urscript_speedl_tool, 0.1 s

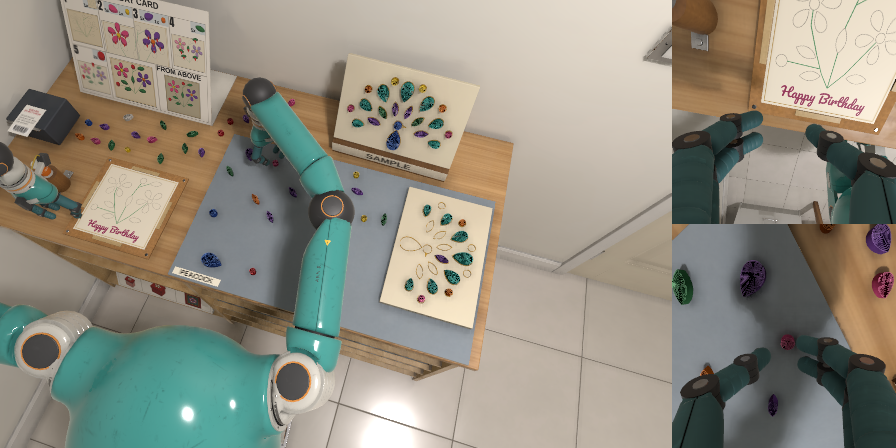R -161 960 615, -1 100 -1, 72 2 69, 24, tips 0 -21 146, 12 19 146, -12 20 147. L -626 901 422, 0 100 1, 99 0 -14, 40, tips 0 29 145, 12 -28 147, -12 -28 147. Base. Camera 1812, 1 92 40, 100 -1 0

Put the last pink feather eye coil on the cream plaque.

speedl(in_tool([-0.001, 0.002, 0.060, 0.00, 0.00, 0.00]), a=5) # right
rq_move(220) # right
set_thumb([0.000, 0.040, -0.010]) # right
set_index([0.000, -0.039, -0.009]) # right
set_middle([0.000, -0.020, 0.000]) # right
speedl(in_tool([0.000, 0.000, 0.000, 0.00, 0.00, 0.00]), a=5) # left
rq_move(174) # left
set_thumb([0.000, 0.000, 0.000]) # left
set_index([0.000, 0.000, 0.000]) # left
set_middle([0.000, 0.000, 0.000]) # left
set_base([0.000, 0.000, 0.00])
